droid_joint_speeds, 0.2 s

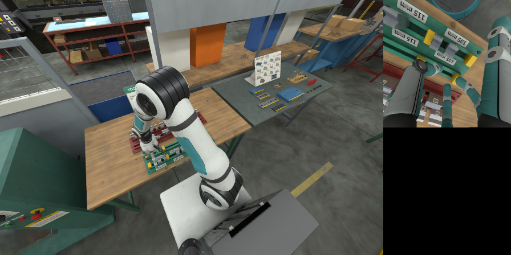R joints -24 31 119 0 31 -41, 476 182 106, -1 0 -100, 43 90 -1, 37, tips 0 -27 147, 109 -35 133, 16 21 146, -15 21 147, -111 -36 130. Torso joints 806. Camera 8 152 877, 54 -30 -79, -49 -87 0

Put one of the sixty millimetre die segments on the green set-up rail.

[0.03, 0.16, -0.31, -0.06, 0.14, 0.68, 0.76, 0.000, 0.000, 0.000, 0.000, 0.000, 0.000, 0.000, 0.000, 0.000, 0.000, 0.000, 0.000, 0.000, 0.000, 0.000, 0.000]
